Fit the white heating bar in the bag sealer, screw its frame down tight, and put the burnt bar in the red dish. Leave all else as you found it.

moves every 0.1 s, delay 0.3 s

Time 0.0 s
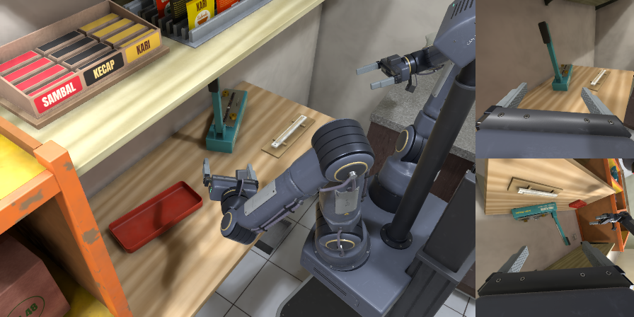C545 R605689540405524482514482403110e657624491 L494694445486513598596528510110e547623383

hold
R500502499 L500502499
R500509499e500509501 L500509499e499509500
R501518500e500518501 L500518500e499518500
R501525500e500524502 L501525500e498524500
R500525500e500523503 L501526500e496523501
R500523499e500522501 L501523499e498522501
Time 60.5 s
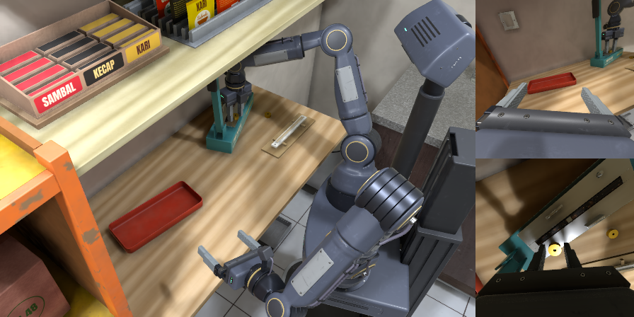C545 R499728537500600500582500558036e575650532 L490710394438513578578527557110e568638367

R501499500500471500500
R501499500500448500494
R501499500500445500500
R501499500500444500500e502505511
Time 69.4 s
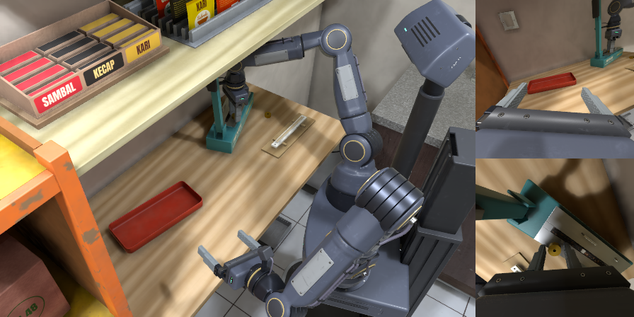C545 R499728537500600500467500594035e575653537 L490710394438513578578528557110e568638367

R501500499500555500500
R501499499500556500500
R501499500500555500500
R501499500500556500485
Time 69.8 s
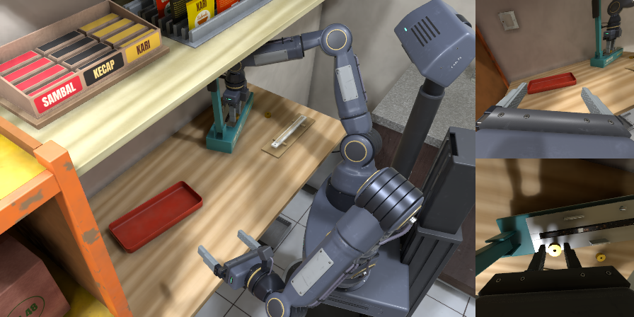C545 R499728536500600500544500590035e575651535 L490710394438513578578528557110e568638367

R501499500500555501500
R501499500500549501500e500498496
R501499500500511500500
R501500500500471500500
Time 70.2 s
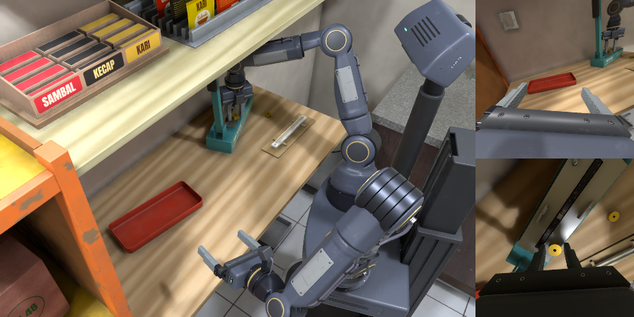C545 R499728536500600500595500531035e574649531 L490710394438513578578527557110e568638367

R501500500500449500500
R501500500500443500500
R501500500500444500494
R501500500500444500500
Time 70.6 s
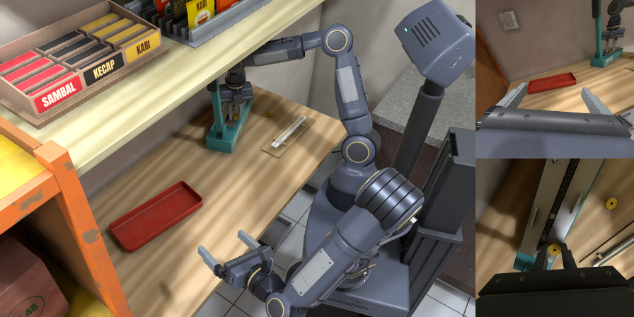C545 R499727536500600500595500531024e575649531 L490709394438513578578527557110e568638367

R501500500500445500500e501506510
R501500500500446500500
R501500500500446500500
R500500500500445501500
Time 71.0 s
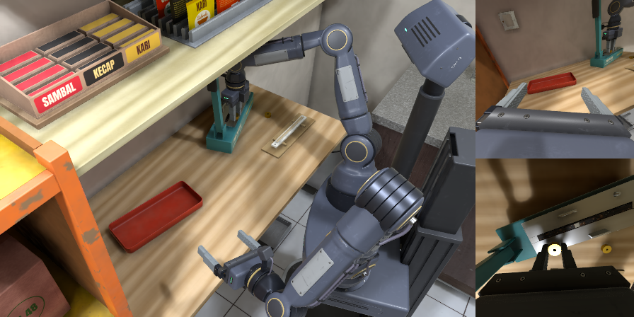C545 R499727536500600500543500590024e575651533 L490710394438513578578528557110e568638367

R500500500500443501500
R500500500500443501500
R501500500500445501500e501508511
R501500500500444501500
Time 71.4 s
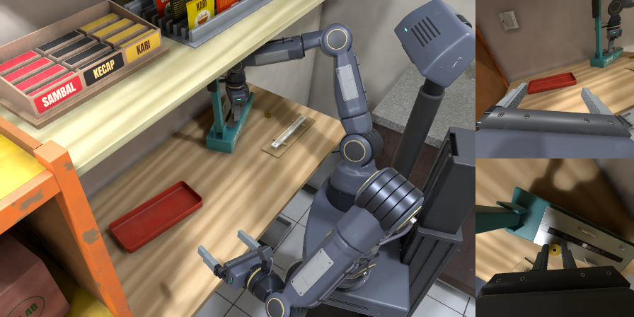C545 R499727537500600500467500594024e575653537 L490710394438513578578528557110e568638367

R501499500500445501500
R501499499500445501500
R501499499500445501500
R501500499500444501512
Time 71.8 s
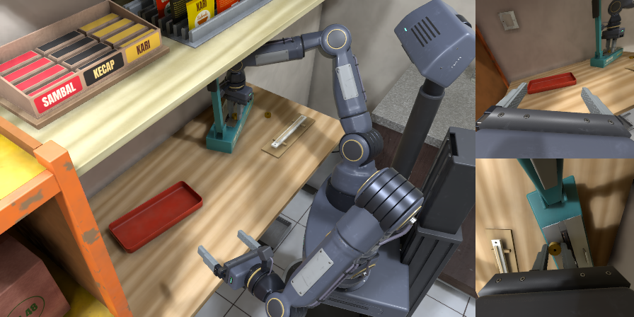C545 R499727537500600500409500542024e576656541 L490710394438513578578527557110e568638367

R501500499500444500500e500511512
R501499499500448500500
R501499499499467501500
hold
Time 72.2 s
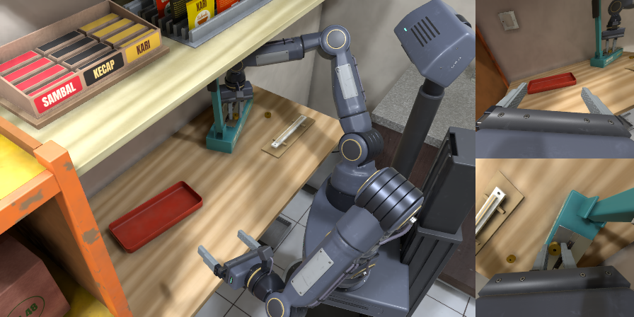C545 R499727537500600500407500464024e576658544 L490709394438513578578528557110e568638367

R501500500500498500500
hold
hold
hold
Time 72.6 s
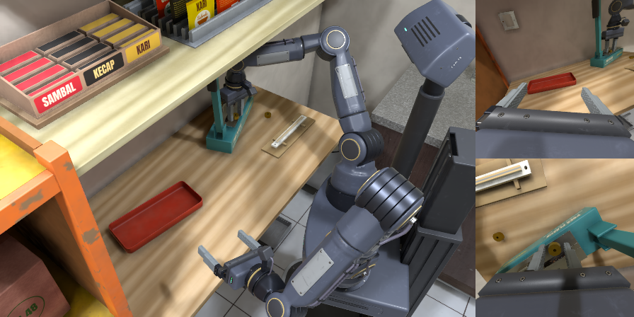C545 R499727536500600500427499431036e576661547 L490709394438513578578528557110e568638367

R501499500500522500500
R501499500500544500500
R501499500500555500500
R500499500500556500500
R501499500500555500500
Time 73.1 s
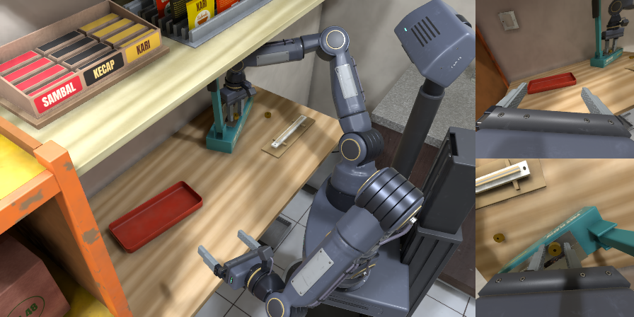C545 R499728537500600500421500439036e576661546 L490710394438513578578528557110e568638367

R501499499500557500500e500494493
R501500499500555500500
R501500500500554500500
R501499500500555500500
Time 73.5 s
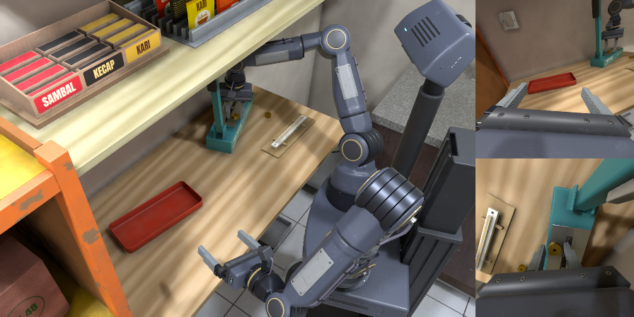C545 R499727537500600500401500514036e576657542 L490710394438513578578528557110e568638367

R501499500500555500500
R501499500500556500500
R501499500500555500500
R501499500500556500500e499497494
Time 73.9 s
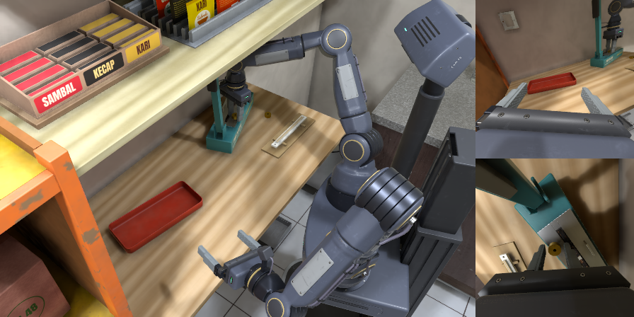C545 R499727537500600500440500580036e576654539 L490710394438513578578528557110e568638367

R501499500500555500500
R501499500500555500500
R501499499500556500500
R501500499500555500500
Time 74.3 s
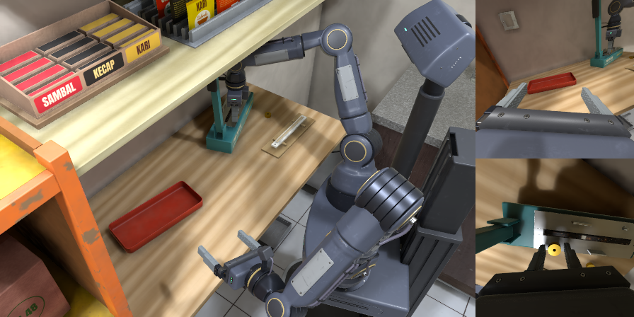C545 R499727537500600500517500599036e575652535 L490710394438513578578527557110e568638367

R501500500500555500485
R501499500500555500500
R501499500500547500500
R501499500500511500500e500500502
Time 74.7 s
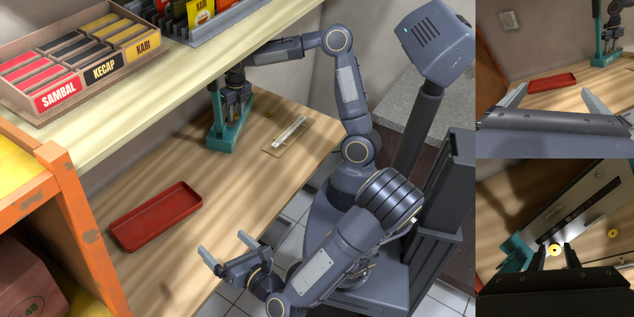C545 R499727537500600500582500557036e575650532 L490709394438513578578528557110e568639367

R501499500500471501500
R501499500500449501496
R501499500500444500500
R501499500500445500500
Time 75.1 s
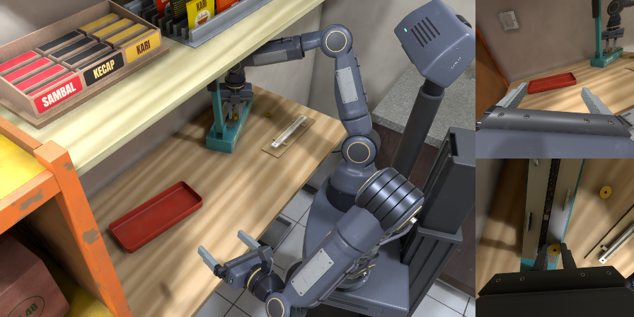C545 R499727536500600500600500506024e574649530 L490710394438513578578528557110e568638367

R501499500500445500500
R501499500500444500500
R501499500500445500500e502507510
R501499500500445501500
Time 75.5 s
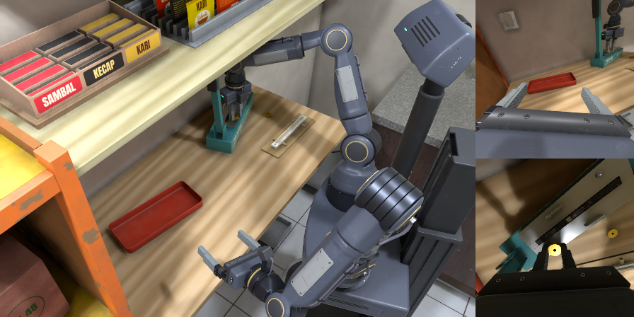C545 R499727536500600500569500572023e575650533 L490710394438513578578527557110e568638367

R501499500500444501500
R501499500500444500500
R501499500500444500500
R501499500500444500500
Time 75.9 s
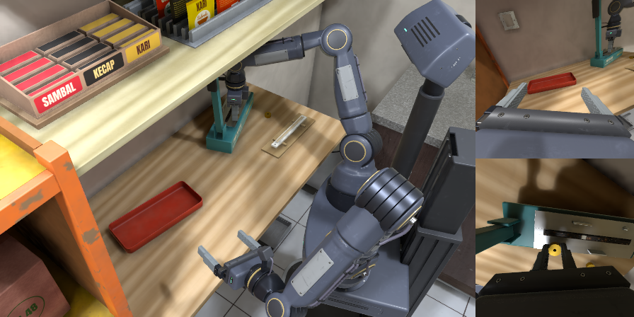C545 R499727536500600500497500600023e576652536 L490710394438513578578527557110e568638367

R501499500500445500500e501508511
R501499500500445500500
R501499500500444500500
R501499500500445500500
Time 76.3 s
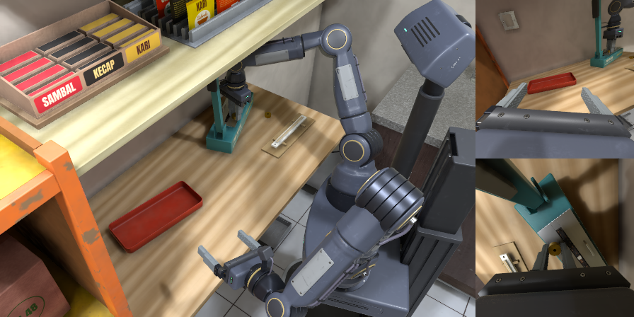C545 R499727537500600500425500567023e576655539 L490709394438513578578528557110e568638367

R501499500500444500513
R501499500500445500500
R501499500500448500500e500510511
R501499500500466500500
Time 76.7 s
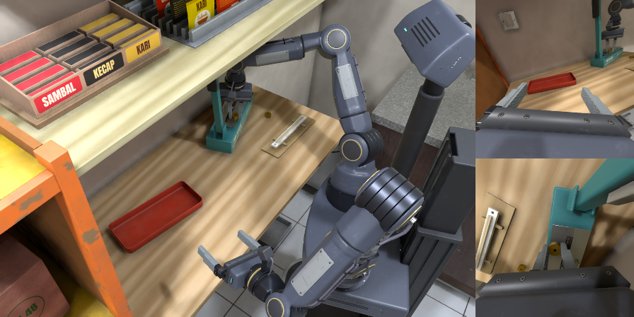C545 R499727537500600500400500494023e576658543 L490710394438513578578528557110e568638367

R501499500500487500500
hold
hold
hold
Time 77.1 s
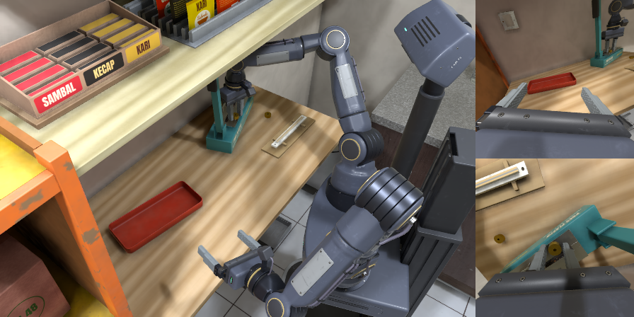C545 R499727537500600500426500433036e576661547 L490709394438513578578528557110e568638367

hold
R501500500500522500500
R501500500500543500500
R501499499500553500500
R501499499500554501500
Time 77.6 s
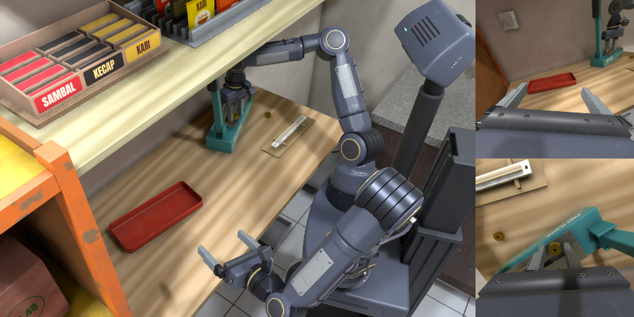C545 R499727537500600500426500433036e576661547 L490710394438513578578527557110e568638367

R501499500500554500500
R501499500500554500500e499495493
R500499500500554500500
R501499500500554500500
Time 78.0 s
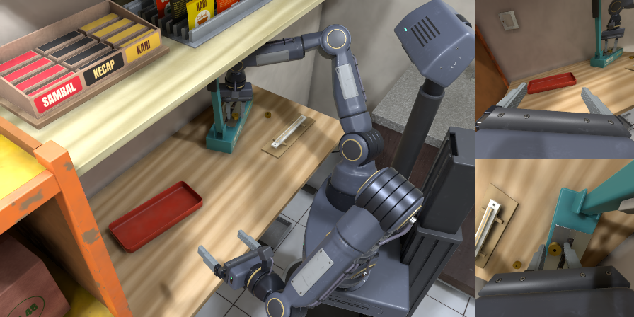C545 R499727537500600500400500501036e576657543 L490710394438513578578528557110e568638367

R501499500500554500500
R501499499500553500500
R501499499500553500500
R501499500500554500500
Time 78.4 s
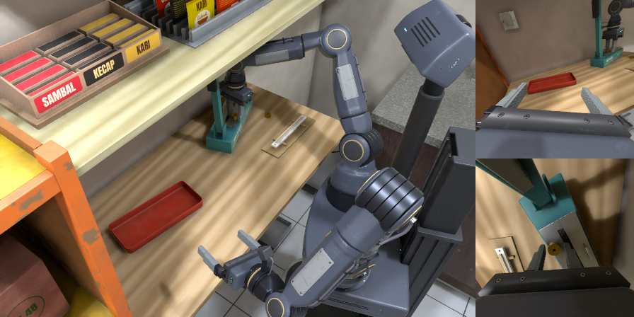C545 R499727537500600500430500571036e576655540 L490709394438513578578527557110e568638367

R501499500500554500500e499497495
R501499500500554500479
R501500500500554500500
R501500500500547501500
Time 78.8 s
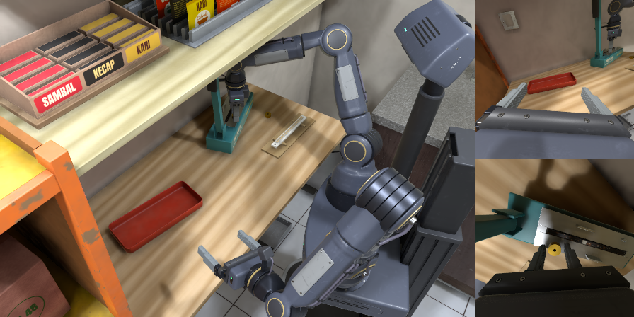C545 R499727537500600500499500600036e575652536 L490710394438513578578528557110e568638367

R501499500500511500500
R501499500500472500500
R501499500500450500500
R501498500500445500500
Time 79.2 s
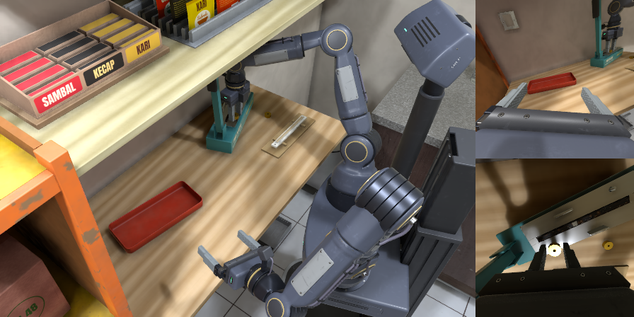C545 R499727537500600500562500579026e575651533 L490710394438513578578527557110e568638367

R501498500500446500500e501506510
R501498500500446500500
R501498500500447500500
R501497500500446500500
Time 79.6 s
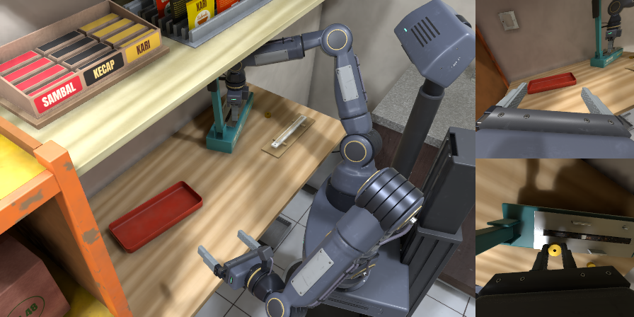C545 R499727537500600500498500600024e575652535 L490710394438513578578527557110e568638367

R501497500500446500500
R501497500500446500500e501508510
R501497500500446500500
R501497500500447500500
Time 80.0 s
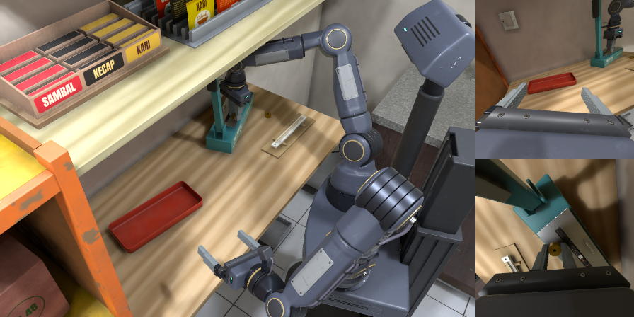C545 R499727536500600500430500571024e576654539 L490710394438513578578527557110e568638367

R501498500500446500500
R501499500500446500500
R501499500500446501500e500509510
R501499500500450501500
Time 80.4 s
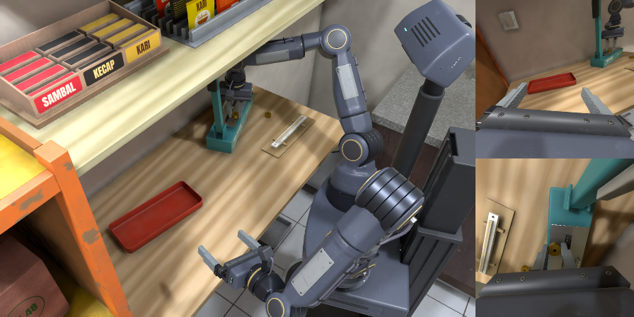C545 R499727537500600500400500502024e576657542 L490709394438513578578528557110e568638367

R501499500500468500500
R501499500500486500500
hold
hold
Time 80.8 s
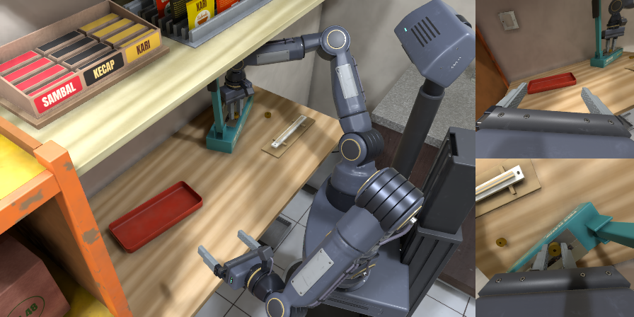C545 R499726537500600500424500435024e576660546 L490710394438513578578528557110e568638367

R501492500
R501484500500501500500
R502478499500502500500
R504479500500505500500
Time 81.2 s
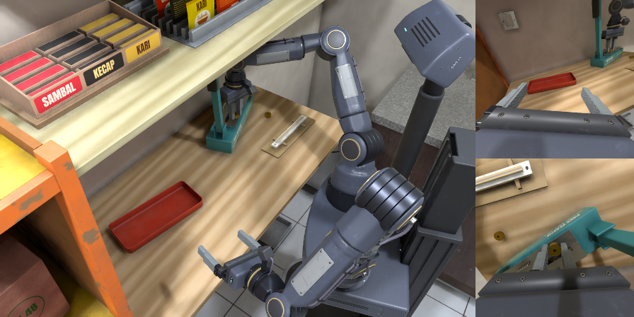C545 R499726537500600499428499431024e576661546 L490710394438513578578528557110e568638367

R507482500500514500500
R512487501500523500500
R515496502500528500500
R517504503500531500500
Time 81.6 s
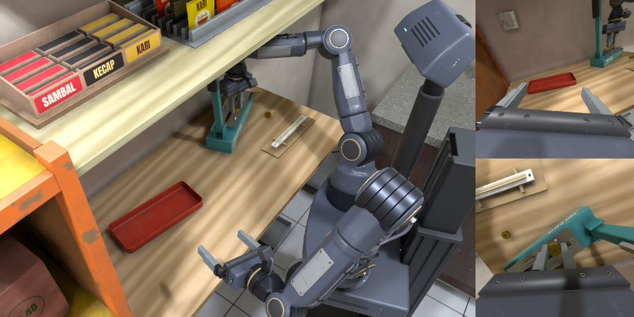C545 R500718537500600499424499435024e577658545 L490710394438513578578528557110e568638367

R518511502500533499500
R517514502500532499500e513493496
R517516502500533500500e513494496
R517516502500534500500
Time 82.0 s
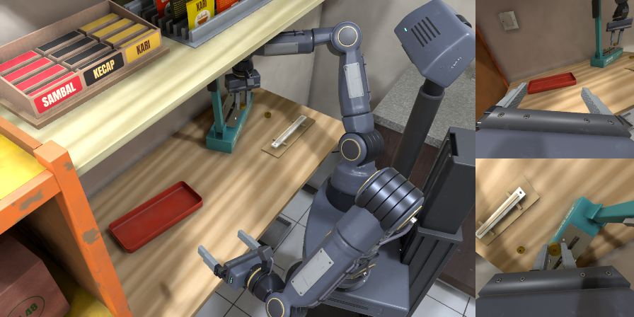C545 R505718538500600500404499472024e583654541 L490709394438513578578528557110e568638367

R517516502500533500500
R516515502500532500500
R516516502500533500500
R515517501500533500500
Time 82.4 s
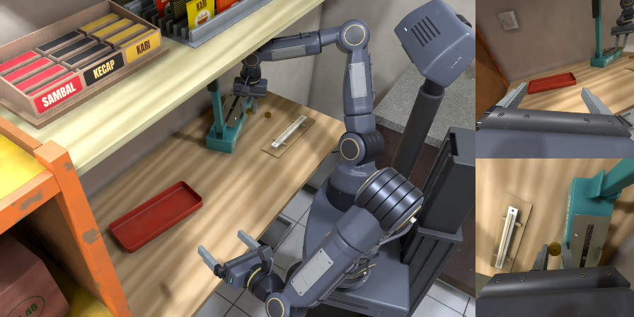C545 R512725538500600500402500519024e588651539 L490710394438513578578528557110e568638367

R513518501500533500500
R512518501500533500500
R512518501500532500500
R511518501500531500500
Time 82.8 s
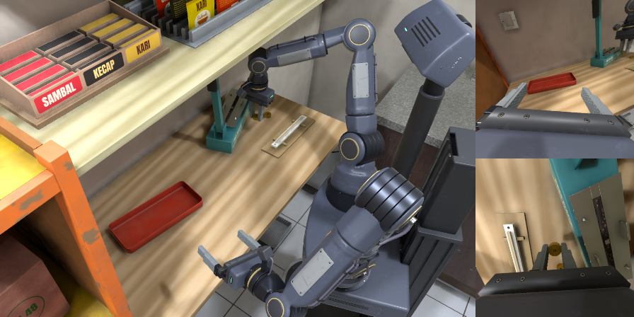C545 R518732539500600500421500562024e592648536 L490710394438513578578528557110e568638367

R509516501500527500500
R506513501500522500500
R505510500500516500500
R503506500500511500500
